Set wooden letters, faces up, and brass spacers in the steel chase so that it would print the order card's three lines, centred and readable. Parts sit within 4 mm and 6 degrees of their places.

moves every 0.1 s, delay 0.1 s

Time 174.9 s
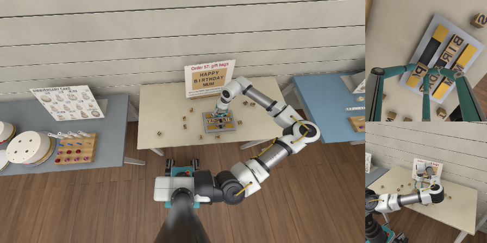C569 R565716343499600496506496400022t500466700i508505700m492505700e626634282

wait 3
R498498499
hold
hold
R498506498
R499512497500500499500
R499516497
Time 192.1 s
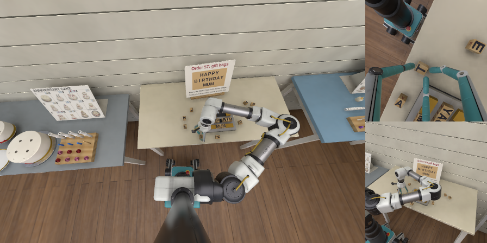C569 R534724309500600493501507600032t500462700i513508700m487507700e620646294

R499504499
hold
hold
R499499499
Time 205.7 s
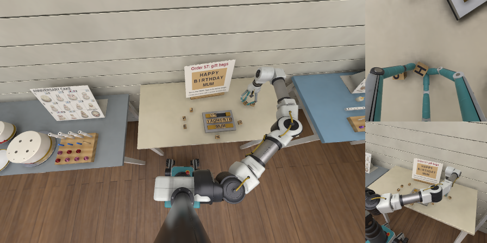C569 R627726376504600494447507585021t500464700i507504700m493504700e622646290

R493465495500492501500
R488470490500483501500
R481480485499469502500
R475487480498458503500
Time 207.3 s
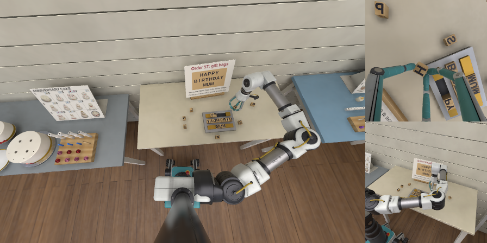C569 R594714353501600495435497424021t500464700i507504700m494504700e631641275

R468503475499446504500
R468503476500448504500
R472503479500454503500
R478502483500464502500
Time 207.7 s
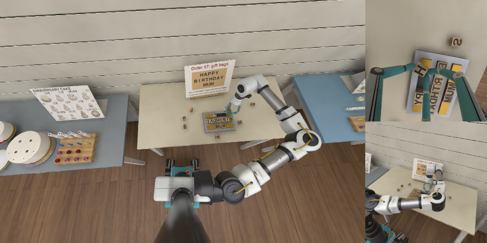C569 R586716347500600495480495402021t500464700i507504700m494504700e632642274

R486501489500477501500
hold
R496499497500496501500
hold
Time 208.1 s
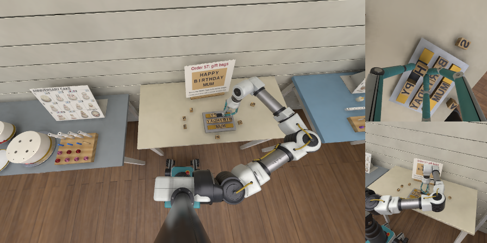C569 R581716343500600495506495400021t500464700i507504700m494504700e632643274

hold
hold
R499506498
R499512498e502501497
R499515498e502502497
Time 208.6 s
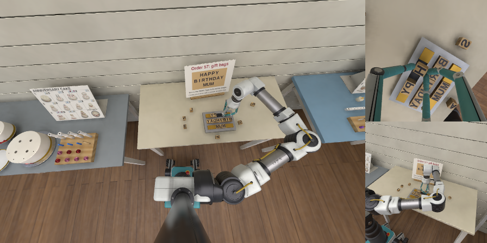C569 R581717343500600495506495400021t500464700i507504700m494504700e632644274

R499512499
R499507500
R499504501
R499501501501501500500
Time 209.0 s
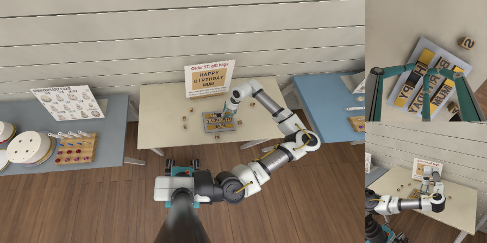C569 R581721343500600495506495400021t500464700i507504700m494504700e632644274

R499501501
R500502499503500500500
R501504497506500500500
R501504496508500501500
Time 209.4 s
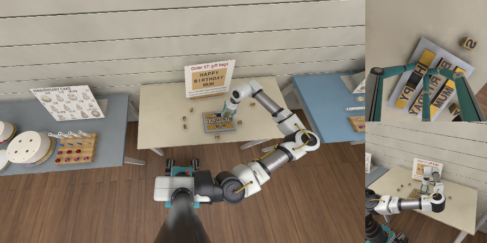C569 R581722344500600496506497400021t500464700i507504700m494504700e633645273

R501503495508500501500
R500502496
hold
R498500498501500500500
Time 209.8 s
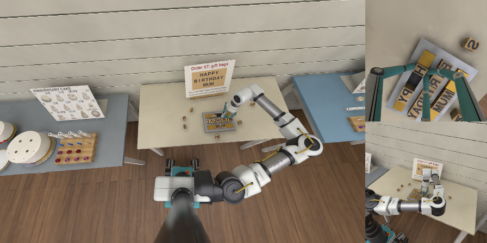C569 R582724344499600504506504400021t500464700i507504700m494504700e635646269

hold
R499498499
hold
hold
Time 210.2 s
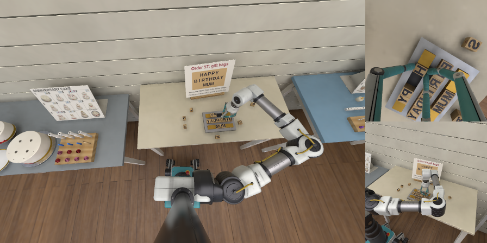C569 R582724343499600505506505400021t500464700i507504700m494504700e635646269

hold
hold
R500499499
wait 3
Rt500496500i502501499m498501499
hold
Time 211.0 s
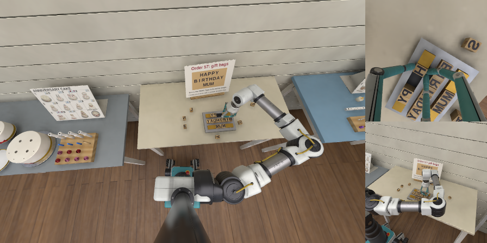C569 R582724344499600505506505400021t500464700i506504700m494504700e635646268

Rt500496500
Rt500499500i503502500m497502500
Rt500501500i504502501m496502501
hold
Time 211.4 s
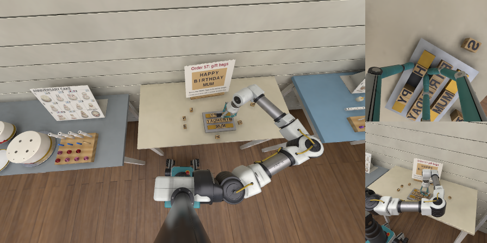C569 R582724343499600505506505400028t500460700i509505699m491506699e635646268

Rt500502499i503502500m497502500
Rm498501500
Ri502501500
hold
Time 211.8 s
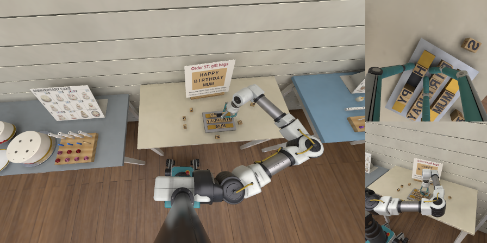C569 R582724344499600505506505400031t500462699i512507699m488507699e635646268

Ri502501501
Ri501502501
hold
hold
Ri500503501
hold
R498499499i500504500
hold
R498499498i501504500
Ri500503500
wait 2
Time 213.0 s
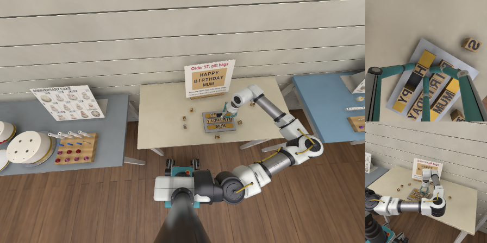C569 R582724343499600505506505400032t500462699i514508699m487507699e635646268

hold
R499488499
R500479499500501500500
R507478503500508500500
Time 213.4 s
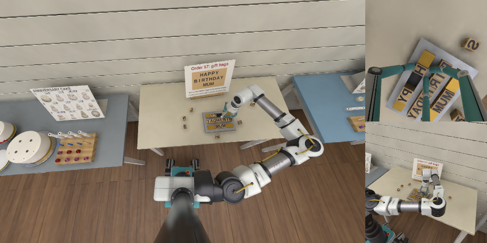C569 R582722343499600504506505400033t500462699i513510699m487507699e635645268

R516484508500518500500
R529490515499532500500
R539492520498543500500
R546492523498550500500e500497500
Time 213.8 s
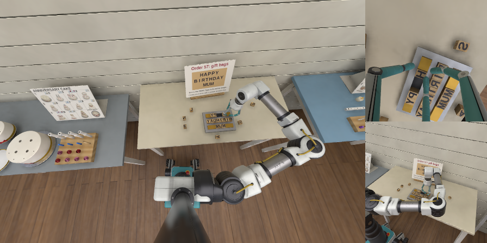C569 R589718347500600504478504402033t500462699i513510699m487507699e635645268

R549493524498553499500
R550495525499554499500
R550496525499554498500
R550499525500555498500
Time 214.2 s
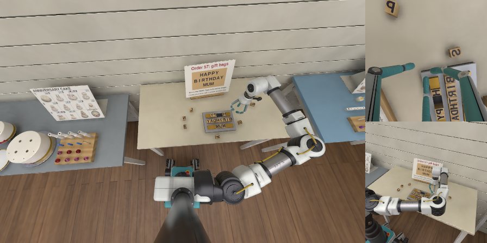C569 R606716354501600501428502431033t500462699i513510699m487507699e634644269

R550500525500555498500
R550502525500555497500
R550503525501554497500e489497521
R550505525501554496500e487498523
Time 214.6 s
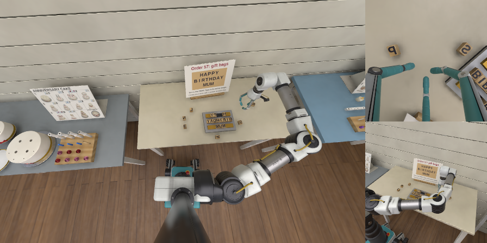C569 R622717362503600499401503484033t500462699i513510699m487507699e632644274

R549505524501553496500
R542505521501546497500
R533504517501537497500
R520502510502523498500
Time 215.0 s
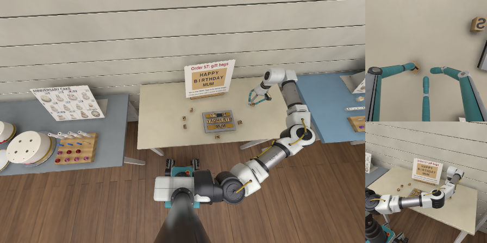C569 R637719369505600496407506536033t500462699i513510699m487507699e628644281

hold
R503499500501504499500
hold
hold
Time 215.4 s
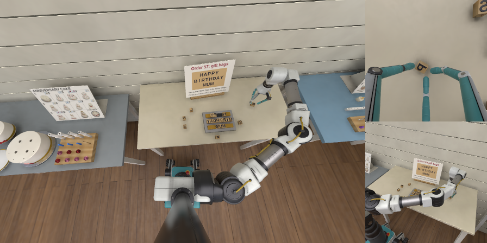C569 R640720370506600497411507545033t500462699i513510699m487507699e627644282

hold
R498501500
R498505500
R498510500
R498514500
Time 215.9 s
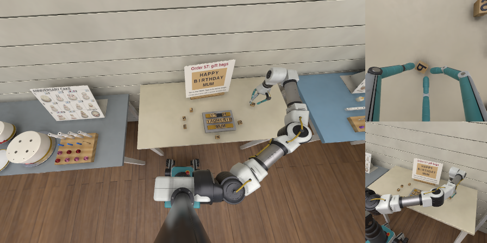C569 R640721370506600497411507545033t500462699i513510699m487507699e627644283

R499513499
R499511499
R499507499
hold
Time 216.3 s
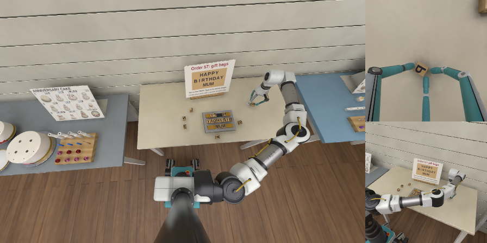C569 R640726371506600497411507545033t500462699i513510699m487507699e627646283

hold
hold
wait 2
Rt500504501i498498501m502499501
Ri499497501
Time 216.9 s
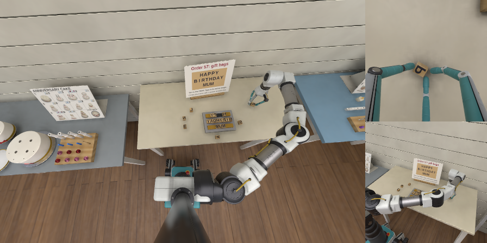C569 R640726371506600497411507545033t500462699i513510699m487507699e627646283

Rt500504500
Rt500505500i498497500m503498500
Rt500506499i497498500m504498499
Rt500506499i497497500m504497499
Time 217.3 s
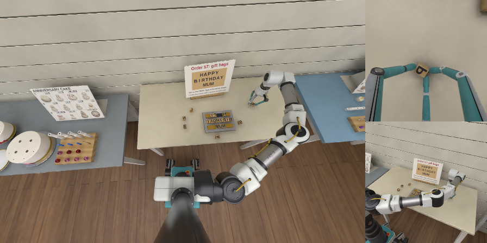C569 R640726371506600497411507545028t500466700i512508700m489507701e627646283

Rt500506499i497496500m504496499
Rt500506499i497495499m503494498
Ri497494498m503493498
Ri497494498
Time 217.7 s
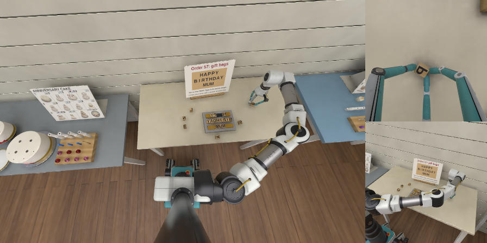C569 R640726371506600497411507545024t500468700i510507701m491507701e627646283

hold
hold
R499484498
R497471498500499500500
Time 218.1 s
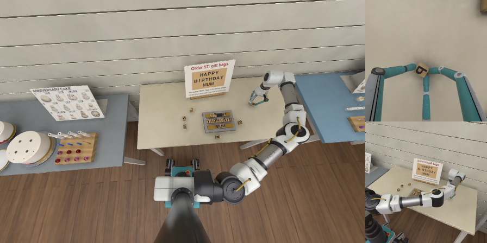C569 R640726371506600497411507545024t500467700i510506701m491506700e627646283

R489465494500492500500
R478470489499483501500
R462479483497469501500
R450486478496457502500
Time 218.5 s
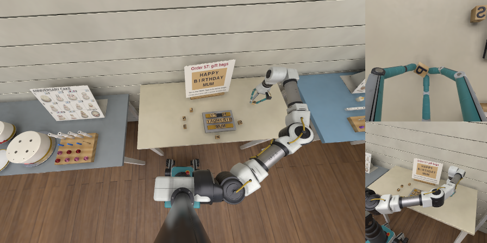C569 R634716369506600497405506532024t500467700i510506701m491506700e628643280

R441491475496449503500
R438493473496446504500e507499488
R437494472496446504500e505499491
R437496472496446504500e503497494
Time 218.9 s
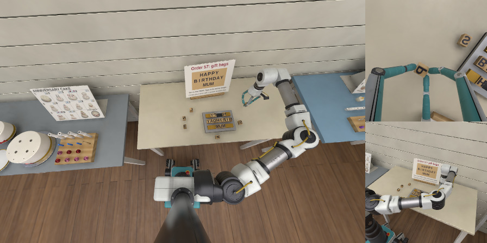C569 R616714361505600496403504475024t500467700i510506701m491506700e630642276

R437498472496445504500
R437499472496445505500
R437501472497445505500
R437502472497446505500
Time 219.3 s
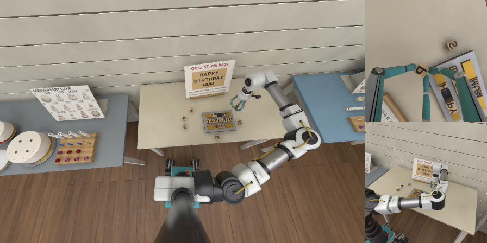C569 R598714355503600495429499430024t500467700i510506701m491506700e631641276

R437503472497446505500
R439504473497447505500e494500510
R447504477498454505500
R458503481499463504500
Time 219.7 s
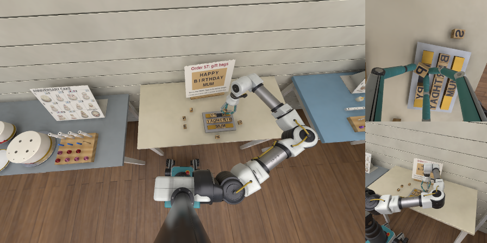C569 R577716346502600493486494401024t500467700i510506701m491506700e629642280

R473501487499477503500
hold
hold
hold
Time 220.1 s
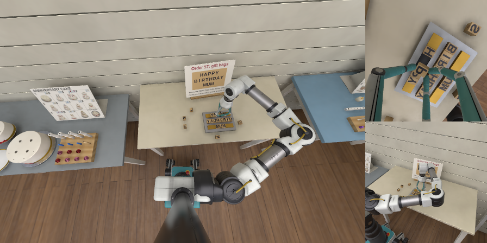C569 R570716343501600493507493400024t500467700i510506701m491506700e628642281

R499499499
hold
R499503500500499500500
R499510500
R499514500
R499514500
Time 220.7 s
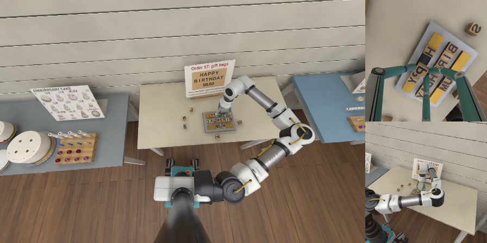C569 R570718343500600493508493401024t500467700i510506701m491506700e628643282

R499510500500500500500
R499506500
R499503501
R499501502
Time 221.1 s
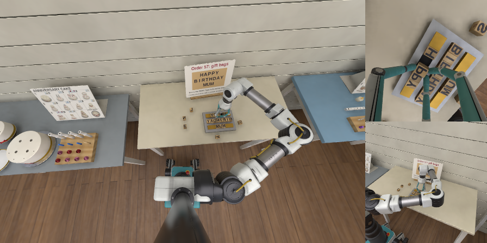C569 R570722344500600492508492401024t500467700i510506701m491506700e628644282

R498501501502500500500
R498503498504500500500
R497504496507500500500
R497504495508500501500
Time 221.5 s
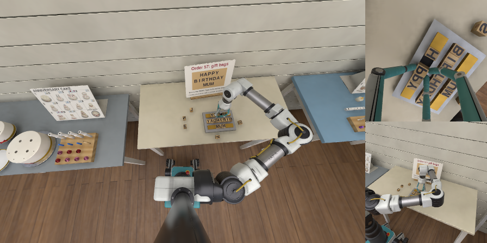C569 R570723344500600494508494401024t500467700i510506701m491506700e628644282

R497503496507500501500
hold
hold
hold
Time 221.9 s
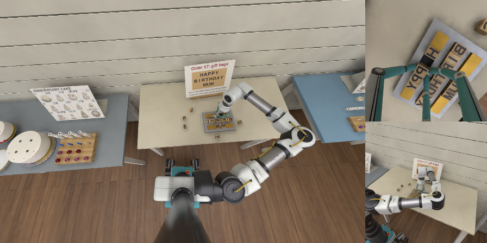C569 R569724344500600501508501400023t500467700i510506701m492506700e630645278

hold
Rt500496500i503502500m498501499
Rt500495500
Rt500495500
Rt500495500m496501501
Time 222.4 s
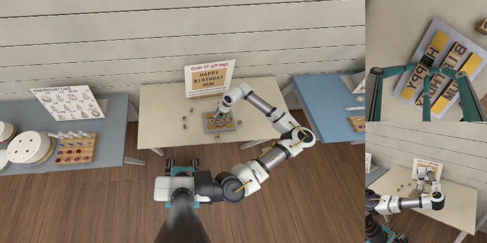C569 R569724344499600502508502400029t500463700i512508701m491507699e630645278

Rt500497500m494502502
Rt500499500i499499500
Rm499500500
Rm502499499
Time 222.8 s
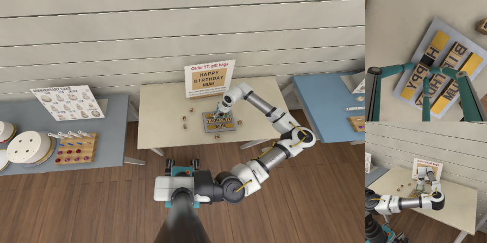C569 R569724344499600501508502400033t500460700i512508701m487508700e630645278

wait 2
R500488499m501500500
R500479497500498500500i499499500
R499477491500492500500
R499483482500483500500i500500499
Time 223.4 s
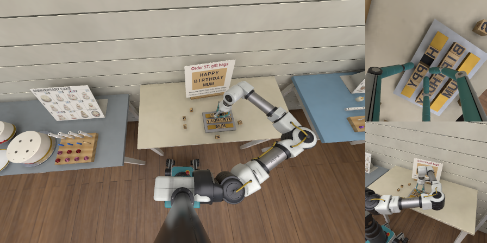C569 R570720343499600502510502401032t500460700i511507701m488508700e631644277

R498489470500470501500t500501500i501500499
R499491460500459501500i502501500m499500500e516502471
R499493452500452501500t500502500i502501500
R499494450501449501500
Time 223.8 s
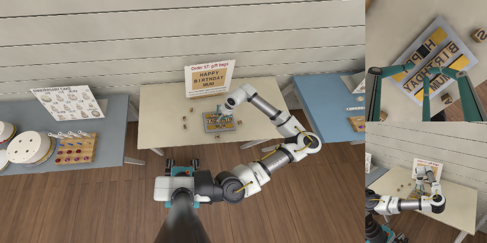C569 R569717334498600501540502408033t500461700i512507700m487508700e633645272

R499498449501448502500
R499501449501448502500
R499505449501448502500
R499507450502449502500
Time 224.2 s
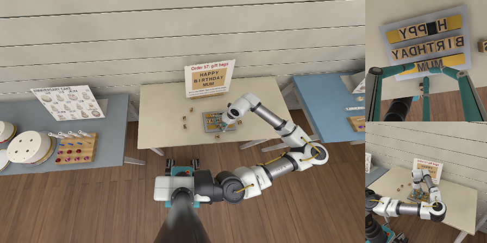C569 R568717317495600501587505450033t500462700i513508700m487508700e639648259

R499508457502456502500
R498507466501465501500
R498504478500478501500
R498502489500488500500
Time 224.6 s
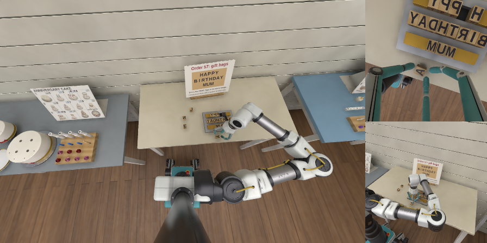C569 R568720306493600501599507491033t500462700i513508700m487508700e641651250

hold
R499499498
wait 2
R500502499
R500506498500499500500
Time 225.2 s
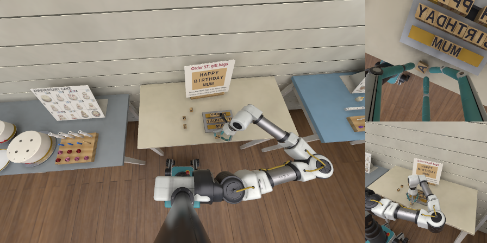C569 R568720304493600501600507495033t500462700i513508700m487508700e642651249

R500511498
R500514498
R499514499
R499512499
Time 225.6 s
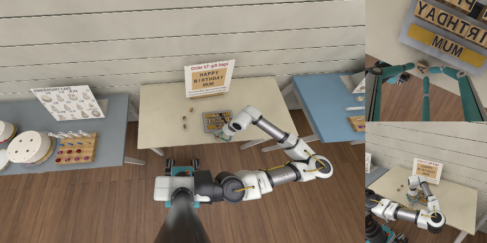C569 R568723304493600500600507496033t500462700i513508700m487508700e642652248

hold
R499503499
hold
hold
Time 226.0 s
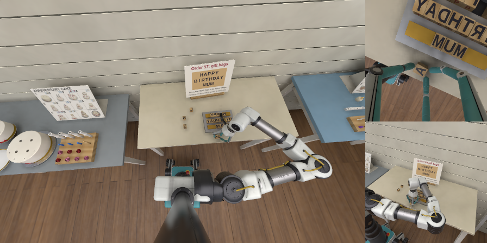C569 R568726304493600500600507496033t500462700i513508700m487508700e642652248

hold
Rt500505500i498499501m502499501
hold
Rt500505499i497498500m502498500
Rt500505499i496497499m504497499
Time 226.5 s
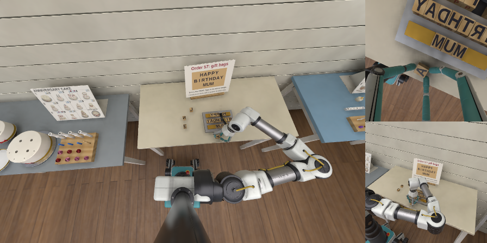C569 R568727304493600500600507496028t500466700i512507701m488507701e642652248

Rt500506499i496497499
Ri496496499m504496499
Ri496495498
Ri497494498m503495498
Ri497494498m503494498
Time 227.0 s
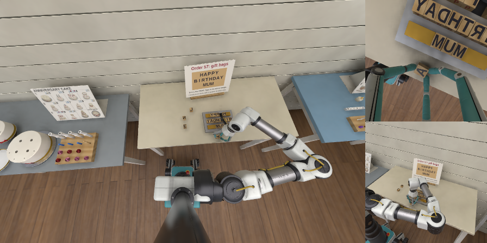C569 R568727304493600500600507496024t500467700i509506700m491506701e642652248

hold
hold
R499484499
R499471500500501500500
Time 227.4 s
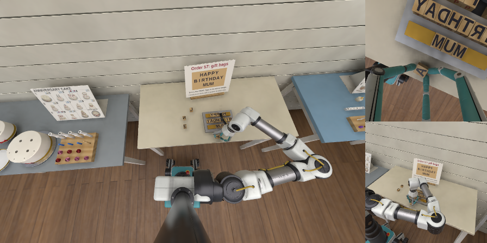C569 R568726304493600500600507496023t500466700i509505700m491505700e642652248

R500466507499508499500
R500471516498517498500
R502480529497531496500e493487527
R503486540497541494500e489485536
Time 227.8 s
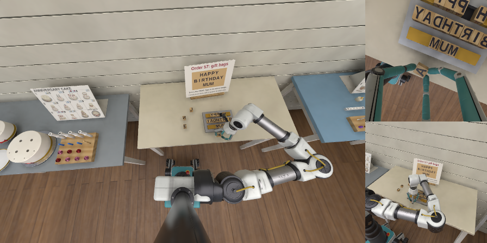C569 R569718306494600500599506489023t500466700i509505700m491505700e641651250

R504490546498549492500e487484539
R505493549499552492500e483486542
R505497550500553491500e482488541
R505499550501553491500e482489538
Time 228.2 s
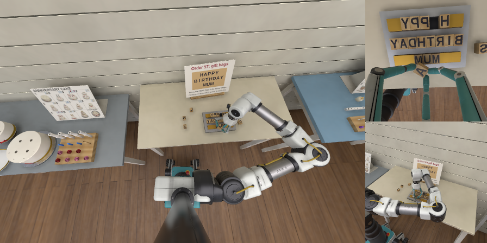C569 R571714321501600498579498438023t500466700i509505700m491505700e636644266

R505502550502553491500e480491538
R504504549504551491500e479492536
R503505542504545492500
R503505533504535494500
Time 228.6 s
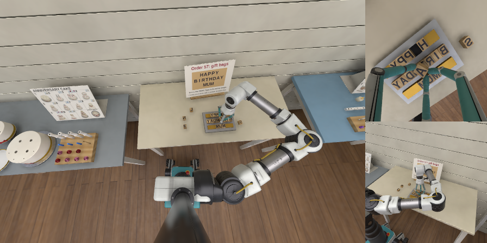C569 R574715335508600496538493408023t500466700i509505700m491505700e631642276

R502503520503522496500
hold
R499499502501504499500
hold
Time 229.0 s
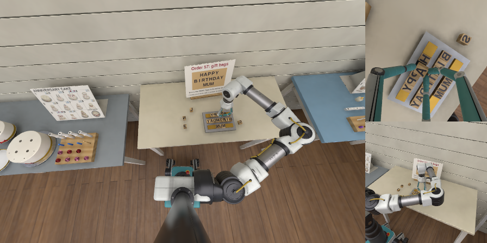C569 R576717344513599496507495400023t500466700i509505700m491505700e627641282

hold
R499499499
R499500499
R500502500500501500500
R500504500
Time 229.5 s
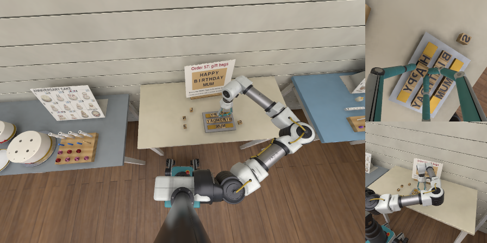C569 R576717344513599496507495400023t500466700i509505700m491505700e627641282

R499503499
R498502499
R497500499500500501500
R498500499499500503500
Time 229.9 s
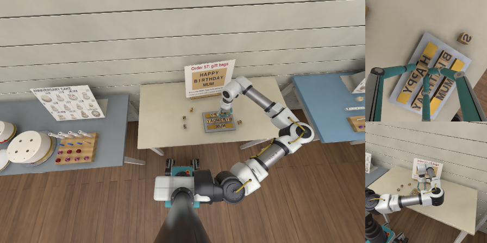C569 R575718344512599495506495400023t500466700i509505700m491505700e627642283

R500501499499500506500
R502503499499500509500
R504505499499500510500
R503506500500500508500
